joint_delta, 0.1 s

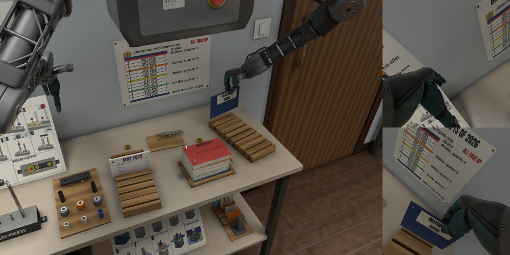R joints -30 65 -35 109 -43 -25 99, 284 -339 167, 13 2 -99, 98 18 13, 0, tips 15 41 124, 23 53 126, 7 54 125, -10 41 58. L joints -54 35 13 134 18 -45 22, 284 348 295, 0 0 -100, -100 0 0, 96, tips 15 12 123, 21 -106 124, 4 -106 125, -13 -107 122. Torso joints 682. Base. Camera -777 295 915, 73 -31 -61, -39 -92 0

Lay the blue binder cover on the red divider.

R470614511608555440524500t503522490i498489496m499491495r500501498 L499500501501500499500500 B500500500
